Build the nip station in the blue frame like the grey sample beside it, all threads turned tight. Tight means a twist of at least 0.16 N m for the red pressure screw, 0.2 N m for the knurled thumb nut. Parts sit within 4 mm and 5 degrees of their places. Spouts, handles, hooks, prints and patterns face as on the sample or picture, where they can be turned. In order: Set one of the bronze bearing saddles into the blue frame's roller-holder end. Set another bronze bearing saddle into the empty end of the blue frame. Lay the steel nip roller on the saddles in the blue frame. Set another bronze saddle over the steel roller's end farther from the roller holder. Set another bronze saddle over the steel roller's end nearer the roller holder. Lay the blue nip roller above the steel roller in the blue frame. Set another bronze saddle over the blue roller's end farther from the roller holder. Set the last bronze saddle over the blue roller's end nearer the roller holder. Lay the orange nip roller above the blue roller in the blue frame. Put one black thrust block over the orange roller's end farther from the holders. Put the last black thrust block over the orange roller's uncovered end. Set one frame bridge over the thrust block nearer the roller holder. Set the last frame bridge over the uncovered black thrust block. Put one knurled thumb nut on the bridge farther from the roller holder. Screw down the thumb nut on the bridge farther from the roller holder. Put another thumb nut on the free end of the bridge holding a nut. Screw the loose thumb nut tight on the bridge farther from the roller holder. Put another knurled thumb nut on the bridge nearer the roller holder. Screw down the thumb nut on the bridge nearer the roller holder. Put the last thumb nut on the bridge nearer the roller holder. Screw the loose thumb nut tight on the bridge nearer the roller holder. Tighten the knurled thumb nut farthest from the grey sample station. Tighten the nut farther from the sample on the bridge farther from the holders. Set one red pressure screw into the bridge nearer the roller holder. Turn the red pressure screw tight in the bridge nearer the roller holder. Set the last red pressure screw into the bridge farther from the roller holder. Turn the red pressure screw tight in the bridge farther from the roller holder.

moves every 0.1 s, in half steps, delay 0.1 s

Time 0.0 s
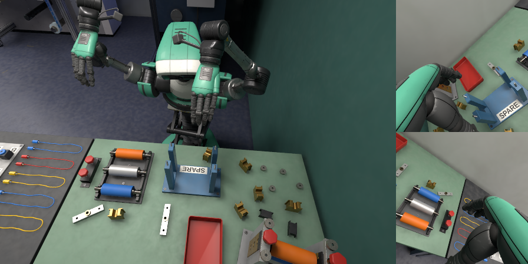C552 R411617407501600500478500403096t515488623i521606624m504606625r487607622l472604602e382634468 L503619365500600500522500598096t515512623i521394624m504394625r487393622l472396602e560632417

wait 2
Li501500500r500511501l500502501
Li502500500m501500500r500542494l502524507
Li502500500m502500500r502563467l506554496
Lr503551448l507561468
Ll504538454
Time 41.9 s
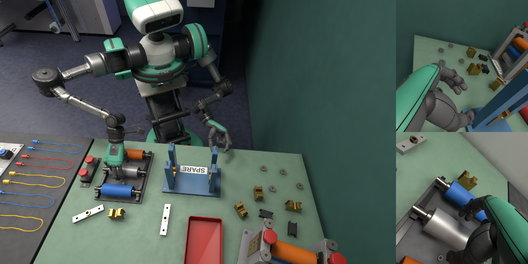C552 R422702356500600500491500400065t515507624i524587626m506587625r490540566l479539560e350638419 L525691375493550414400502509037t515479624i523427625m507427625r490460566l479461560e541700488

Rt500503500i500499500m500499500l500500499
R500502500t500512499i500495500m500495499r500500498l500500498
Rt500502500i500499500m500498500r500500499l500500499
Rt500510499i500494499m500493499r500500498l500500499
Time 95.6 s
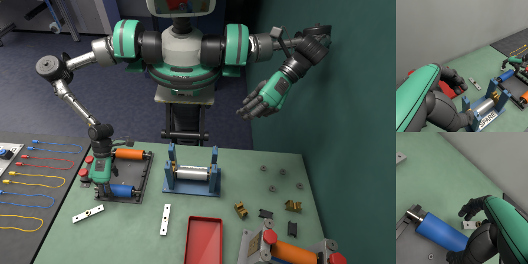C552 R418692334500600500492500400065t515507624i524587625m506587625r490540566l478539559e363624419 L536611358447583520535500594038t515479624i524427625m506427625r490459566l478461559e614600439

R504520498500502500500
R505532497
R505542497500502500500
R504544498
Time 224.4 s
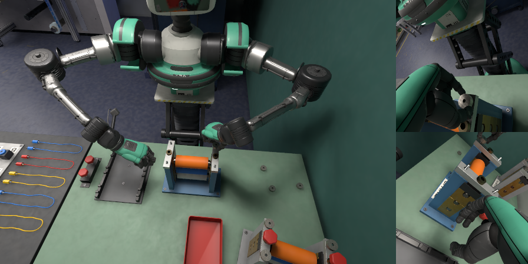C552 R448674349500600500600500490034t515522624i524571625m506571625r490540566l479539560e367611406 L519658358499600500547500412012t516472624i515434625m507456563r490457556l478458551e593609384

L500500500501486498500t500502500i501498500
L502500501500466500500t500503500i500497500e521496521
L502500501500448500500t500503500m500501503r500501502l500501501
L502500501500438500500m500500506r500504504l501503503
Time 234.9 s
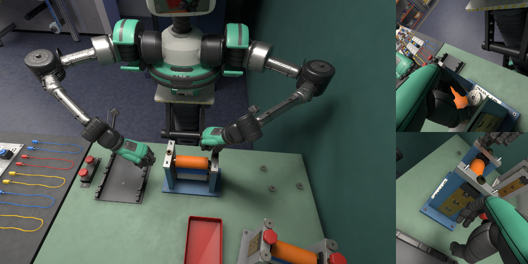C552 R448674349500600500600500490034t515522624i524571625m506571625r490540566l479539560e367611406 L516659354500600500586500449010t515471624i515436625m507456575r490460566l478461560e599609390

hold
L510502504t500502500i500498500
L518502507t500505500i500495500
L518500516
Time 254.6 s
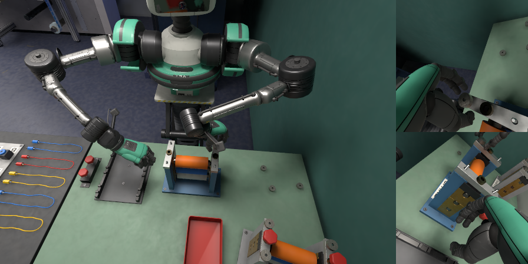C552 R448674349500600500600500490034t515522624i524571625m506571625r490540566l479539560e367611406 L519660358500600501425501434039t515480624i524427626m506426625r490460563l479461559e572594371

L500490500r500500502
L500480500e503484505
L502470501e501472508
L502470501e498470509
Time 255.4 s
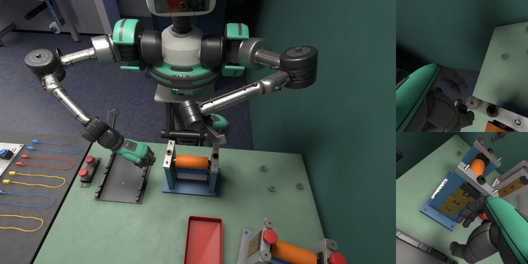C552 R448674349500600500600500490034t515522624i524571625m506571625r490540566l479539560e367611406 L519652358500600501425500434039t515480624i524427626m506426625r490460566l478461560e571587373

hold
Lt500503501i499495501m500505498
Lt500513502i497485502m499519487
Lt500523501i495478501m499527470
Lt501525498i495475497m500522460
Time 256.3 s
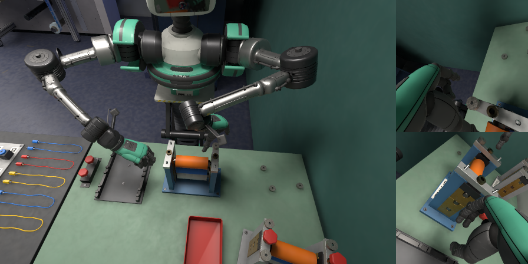C552 R448674349500600500600500490034t515522624i524571625m506571625r490540566l479539560e367611406 L519652358500600501425500434071t515512623i516395624m506456577r490460566l478461560e571587373

L500498500t500498501i499503501
L500490500t500492502i499509502m500500499
L500480500t500488501i500512501
L500462500t500487501i500512501
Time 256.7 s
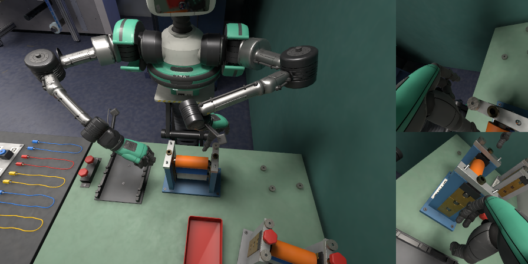C552 R448674349500600500600500490034t515522624i524571625m506571625r490540566l479539560e367611406 L519651358500600501425501434064t515508624i515401626m506457575r490460566l478461560e571587373

L499448502i500510500
L499442502i500511500e500470513
L500444500t500497498i500510500e496458517
L500458500t500493499i500510500e494462516
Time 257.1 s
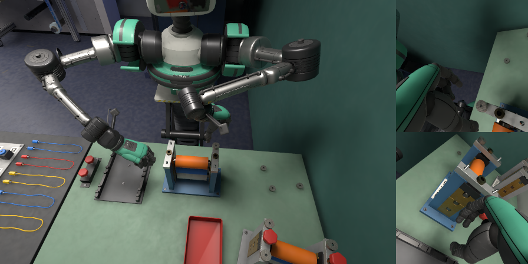C552 R448674349500600500600500490034t515522624i524571625m506571625r490540566l479539560e367611406 L519640358500600501425500434045t515496625i515416626m506456575r490460566l478461560e571583375

L500474500t500490500i500504500e495474512
L500488500t500489500i500504500e498488506
Lt500496500i500506499m500500499e500494503
Lt501488499i502517497m500500497r500499498l501500498
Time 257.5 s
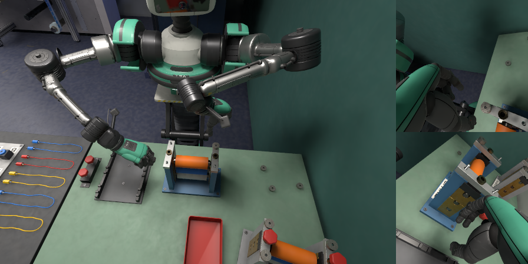C552 R448674349500600500600500490034t515522624i524571625m506571625r490540566l479539560e367611406 L519635358500600501425500434031t515486625i515423626m506456575r490460566l478461560e570577378

Lt500499500i500501500m500500499r499500500l501500500
Lt500495499i500502500r499500500
L499500502499500502500t500502500i499492501m500500502r500500501l500500501
L499502502499498502500t500501500
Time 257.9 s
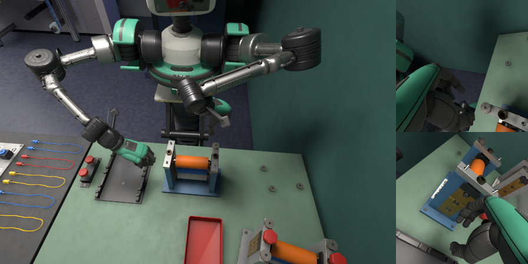C552 R448674349500600500600500490034t515522624i524571625m506571625r490540566l479539560e367611406 L519635358500600501425500434023t515480624i516429625m506456573r490460566l479461559e570576378

L497504500497494503500e508514497
L496508502498490506500e512522495
L495510503496486507500e515526495
L493510502496482507500e518530494
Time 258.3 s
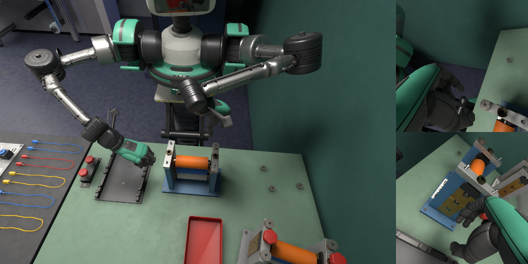C552 R448674349500600500600500490034t515522624i524571625m506571625r490540566l479539560e367611406 L518637358496600499429497430026t515482624i515425625m506457574r490460566l479461560e572579377

L493512502495478509500e519538493
L492514503494474510500e525544495
L495514503495468512500e530548499
L499514502495462512500e533554502
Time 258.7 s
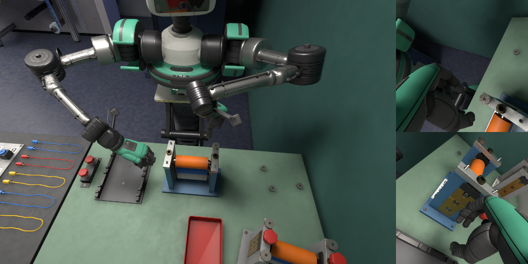C552 R448674349500600500600500490034t515522624i524571625m506571625r490540566l479539560e367611406 L516639358490599493443489418026t515482624i515425625m506457574r490460566l479461560e576587376

L503512500495458512500e534556506
L506512500498452511500e539558513
Re499502502 L511514499499444510500e540564518
L518512497502438507500e542562525
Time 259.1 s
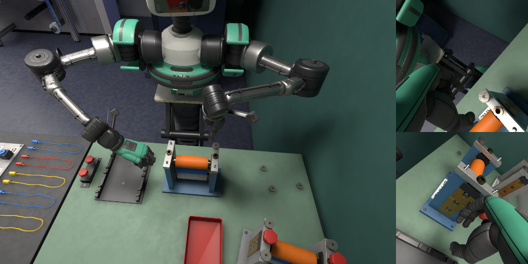C552 R448674349500600500600500490034t515522624i524571625m506571625r490540566l479539560e367611406 L516642358486598486475483405026t515482624i515425625m506457574r490460566l479461560e584599377

L527510497503432505500e547562535
L534512498506428502500e544558541
L541516498510422501500e545560549
L546508495510418498500e545544558
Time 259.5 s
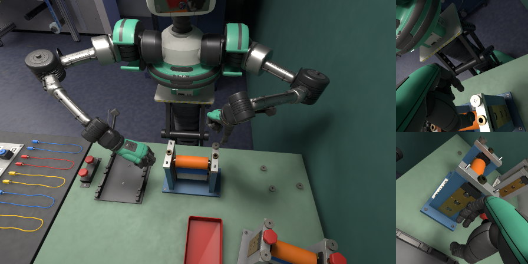C552 R448674349500600500600500490034t515522624i524571625m506571625r490540566l479539560e367611406 L523645357491598483527486405026t515482624i515425625m506457574r490460566l479461560e594613384

L554512499514414493500e546536563
L560508501516412490500e543526566
L564506502516412487500e542520573
L566504504517410486500e538508575
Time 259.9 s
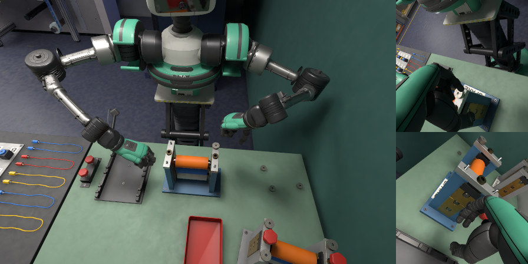C552 R449674349500600500600500490034t515522624i524571625m506571625r490540566l479539560e367611406 L535647357505600492580491440026t515482624i515425625m506457574r490460566l479461560e603621398

L566502507517410483500e535494575
L563498507516412482500e529480570
L559492506514414481500e525468566
L551488505513416479500e518454558
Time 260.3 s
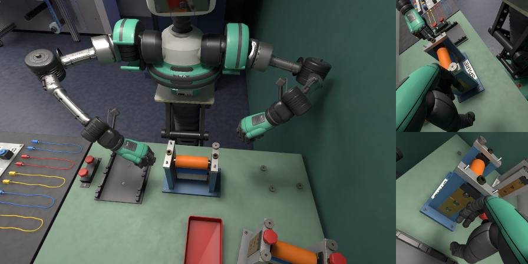C552 R449674349500600500600500490034t515522624i524571625m506571625r490540566l479539560e367611406 L550647359517598512599483501026t515482624i515425625m506457574r490460566l479461560e611620414

L546486502511418478500e510446546
L541482496508418478500e507444538
Re498498499 L535482488504418477500e502440528
L530486478501420477500e497438516
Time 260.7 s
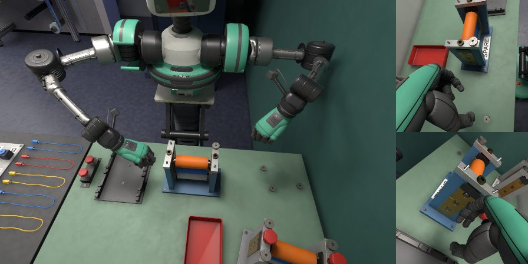C552 R448673349500600500600500490034t515522624i524571625m506571625r490540566l479539560e367611406 L560644359519593530575467556026t515482624i515425625m506457574r490460566l479461560e614609425

L525492471497424479500e493444505
L523488464493428481500e492446501
L520488459487432484500e488448495
L518492458485438487500e488456492
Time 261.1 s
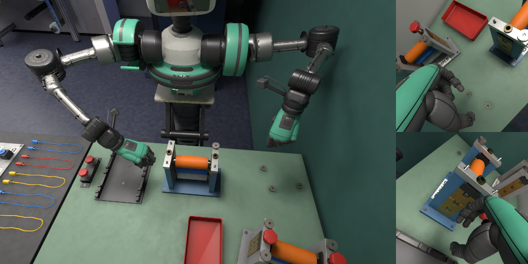C552 R449674349500600500600500490034t515522624i524571625m506571625r490540566l479539560e367611406 L565641353514592537528461588026t515482624i515425625m506457574r490460566l479461560e613596427

L515490458482442490500e488462490
L512488455481446491500e486466483
L509488455480452493500e487470484
L505490457479458497500e486472485
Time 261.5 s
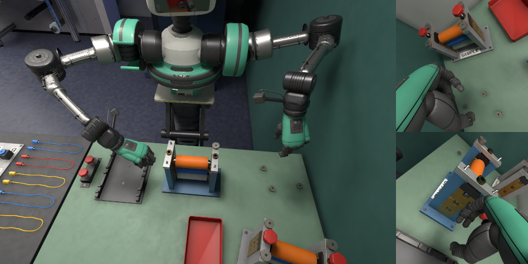C552 R448674349500600500600500490034t515522624i524571625m506571625r490540566l479539560e367611406 L568639343507596528486473595026t515482624i515425625m506457574r490460566l479461560e610587424

L503488460477464499500e488476487
L499490465480470499500e489482485
L498490469482474500500e489484485
L496490470483476501500e491486487
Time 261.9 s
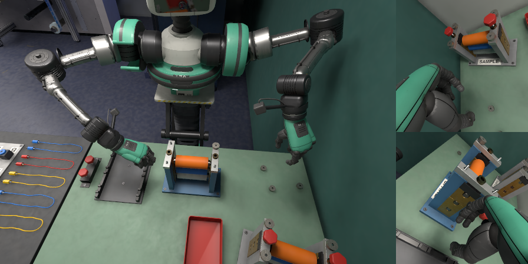C552 R448674349500600500600500490034t515522624i524571625m506571625r490540566l479539560e367611406 L568637334503599514462488592026t515482624i515425625m506457574r490460566l479461560e607581420

L497490473483480501500
L496494478486486501500
L496496483489490501500
L495494488493492502500
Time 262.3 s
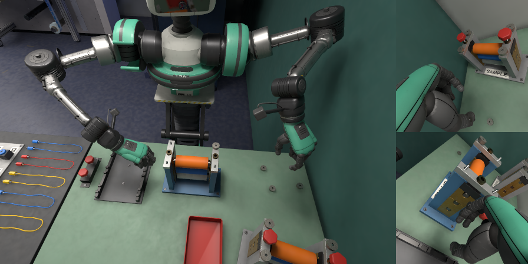C552 R448674349500600500600500490034t515522624i524571625m506571625r490540566l479539560e367611406 L567636328501600503450498587026t515482624i515425625m506457574r490460566l479461560e605578418

L497496492496494502500
L498498496497498500500
hold
hold
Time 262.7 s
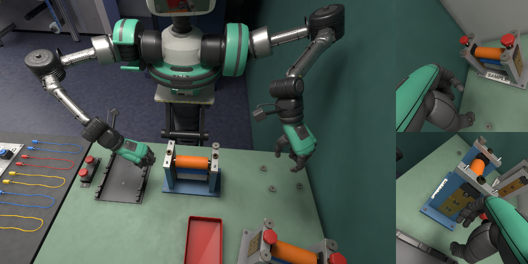C552 R448674349500600500600500490034t515522624i524571625m506571625r490540566l479539560e367611406 L566635326500600500447500585026t515482624i515425625m506457574r490460566l479461560e604577417

L507510504500496500500
L516522506500490500500
L531542511500484500500
L544560517500476500500
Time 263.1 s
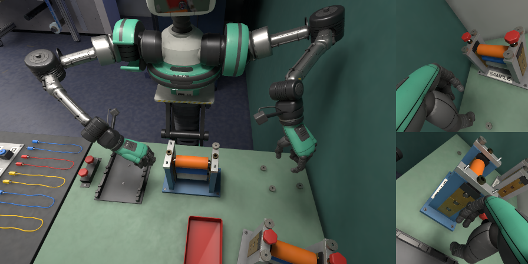C552 R448674349500600500600500490034t515522624i524571625m506571625r490540566l479539560e367611406 L568638327500600500443500582026t515482624i515425625m506457574r490460566l479461560e604578417

L554576520500470500500
L560584523500466500500
L560588523501466498500
L561588521501466498500
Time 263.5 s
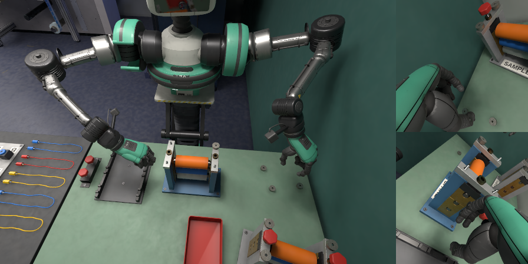C552 R449674349500600500600500490034t515522624i524571625m506571625r490540566l479539560e367611406 L579653331500600500428500569026t515482624i515425625m506457574r490460566l479461560e608585418

L563586522500466500500
L563586522500466500500
L563586522501466498500
L564586524501464498500
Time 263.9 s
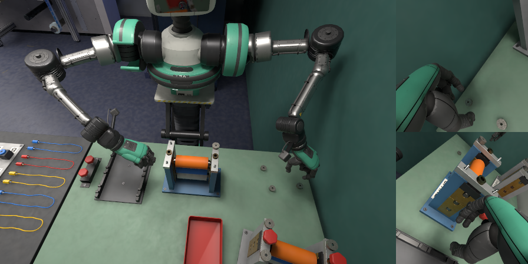C552 R448674349500600500600500490034t515522624i524571625m506571625r490540566l479539560e367611406 L594674336500600500411500546026t515482624i515425625m506457574r490460566l479461560e610593418

L561586524500464500500
L560584523498466499500
L557576520500470497500
L551566518501474498500
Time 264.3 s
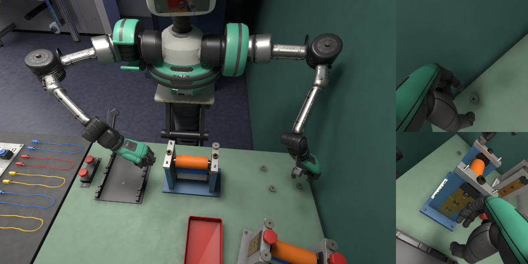C552 R448674349500600500600500490034t515522624i524571625m506571625r490540566l479539560e367611406 L607693341500600500402500522026t515482624i515425625m506457574r490460566l479461560e610599414

L535546512500480500500
L520526507498488499500
L509510505498494499500
L502502501
